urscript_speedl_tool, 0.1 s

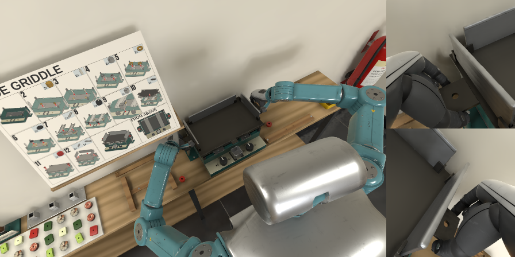R 205 813 637, 0 100 0, -45 0 89, 24, tips 15 20 124, 15 73 125, 6 44 63. L -134 813 464, 37 91 19, 45 0 -89, 23, tips 15 -20 124, 15 -71 125, 6 -45 63. Base. Camera 912, -10 83 55, 99 12 0

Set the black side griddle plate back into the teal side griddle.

speedl(in_tool([0.000, 0.000, 0.021, 0.00, 0.00, 0.00]), a=5) # right
rq_move(232) # right
set_thumb([0.000, 0.000, 0.000]) # right
set_index([0.000, 0.000, 0.000]) # right
set_middle([0.000, 0.000, 0.000]) # right
speedl(in_tool([-0.002, 0.006, 0.022, 0.00, 0.00, 0.00]), a=5) # left
rq_move(233) # left
set_thumb([0.000, 0.000, 0.000]) # left
set_index([0.000, 0.000, 0.000]) # left
set_middle([0.000, 0.000, 0.000]) # left
set_base([0.000, 0.000, 0.00])
